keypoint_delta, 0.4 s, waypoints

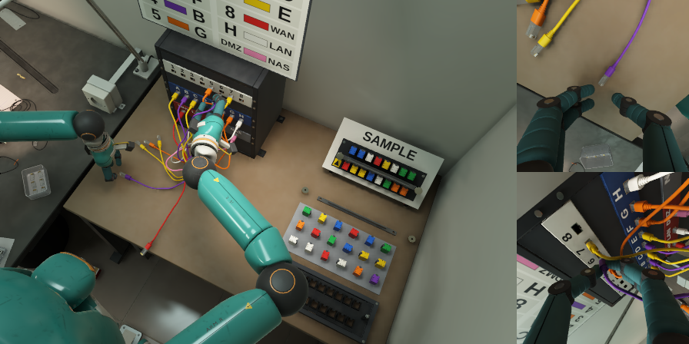R -79 873 611, 7 26 96, -59 79 -17, 13, tips 0 -7 145, 12 11 143, -12 36 147. L -381 1120 541, -2 100 -1, 10 0 -100, 24, tips 0 21 145, 12 -20 147, -12 -20 147. Base. Camera 1171, 3 90 43, 100 -3 0

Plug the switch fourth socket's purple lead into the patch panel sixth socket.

R506495503493511498509490503t500515493i500478488m500497500 L508532502497500507503500493t500496499i500505499m500505499 B500500500
